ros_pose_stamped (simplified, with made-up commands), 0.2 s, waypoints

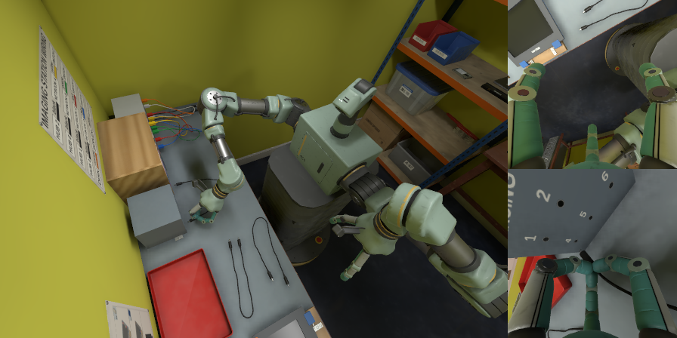R 583 -49 845, 66 2 -76, -75 -3 -66, 1, tips 0 -7 131, 9 4 133, -8 3 133. L 270 336 1125, 0 0 -100, 0 -100 0, 142, tips 0 82 147, 71 -41 147, -71 -41 147. Base. Camera 630 328 1714, -34 -45 -82, -86 49 9
right_pose: {position: {x: 0.5827, y: -0.0487, z: 0.8454}, orientation: {x: -0.675, y: 0.650, z: -0.244, w: 0.251}}
right_gripper: {position: 0.0011}
right_thumb: {thumb_x: 0.0000, thumb_y: -0.0073, thumb_z: 0.1310}
right_index: {index_x: 0.0089, index_y: 0.0039, index_z: 0.1327}
right_middle: {middle_x: -0.0080, middle_y: 0.0034, middle_z: 0.1327}
left_pose: {position: {x: 0.2698, y: 0.3357, z: 1.1253}, orientation: {x: -1.000, y: 0.000, z: -0.001, w: 0.001}}
left_gripper: {position: 0.1421}
left_thumb: {thumb_x: 0.0000, thumb_y: 0.0820, thumb_z: 0.1466}
left_index: {index_x: 0.0711, index_y: -0.0411, index_z: 0.1465}
left_middle: {middle_x: -0.0711, middle_y: -0.0410, middle_z: 0.1465}
base: {forward: 0.0000, left: 0.0000, turn_left: 0.000}

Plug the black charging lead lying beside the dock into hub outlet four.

right_pose: {position: {x: 0.5831, y: -0.0490, z: 0.8454}, orientation: {x: -0.675, y: 0.650, z: -0.244, w: 0.251}}
right_gripper: {position: 0.0000}
right_thumb: {thumb_x: 0.0000, thumb_y: -0.0034, thumb_z: 0.1291}
right_index: {index_x: 0.0009, index_y: 0.0009, index_z: 0.1267}
right_middle: {middle_x: 0.0000, middle_y: 0.0003, middle_z: 0.1267}
left_pose: {position: {x: 0.2702, y: 0.3356, z: 1.1253}, orientation: {x: -1.000, y: 0.000, z: -0.001, w: 0.001}}
base: {forward: 0.0002, left: 0.0000, turn_left: 0.000}
